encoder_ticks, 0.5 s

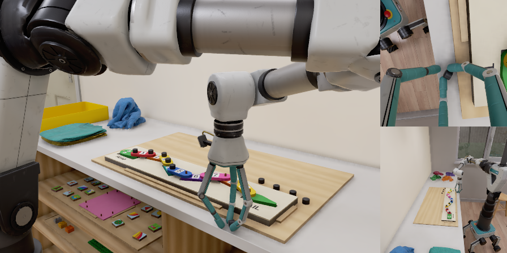R joints 49 90 -68 131 -105 74 -80, 288 -335 13, 0 0 -100, 55 -84 0, 16, tips 0 -13 199, 13 7 200, -13 7 200. Torso joints 340. Base. Camera -327 -532 409, 88 40 -26, 41 -91 -2
2602,3072,1271,3536,852,2885,1136,16,0,-13,199,13,7,200,-13,7,200,340,0,0,2048

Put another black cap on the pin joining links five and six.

2639,3101,1314,3547,914,2886,1180,1,0,-13,199,6,7,199,-8,7,199,340,0,0,2048
